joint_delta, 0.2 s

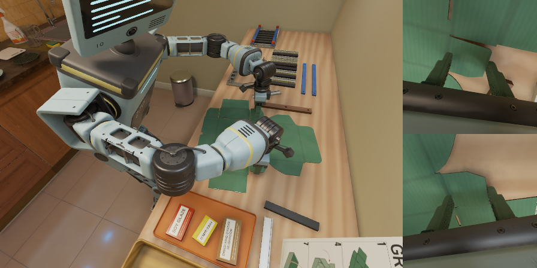R joints 119 27 -103 74 98 -76 47, 602 -160 31, 0 7 -100, -2 -100 -7, 58. L joints 110 26 -87 73 -93 85 -133, 604 154 31, 0 -6 -100, 0 100 -6, 58. Torso joints 407. Base. Camera 503 -587 677, -17 64 -75, 98 18 -7

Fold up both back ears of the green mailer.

R513488515499512485508498 L516487511500514514510498 B500500500
